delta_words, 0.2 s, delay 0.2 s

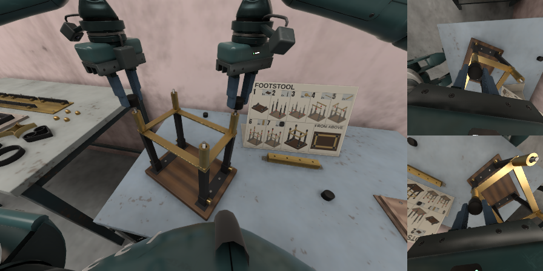R 84 162 309, 0 100 0, -87 0 -50, 31. L -182 162 321, 0 100 0, 47 0 88, 31. Base. Head 8 42. Camera 490, 0 67 74, 100 0 0

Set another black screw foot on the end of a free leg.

R down 4 near 1 tipaway 0 close 6 L left 1 down 5 close 6
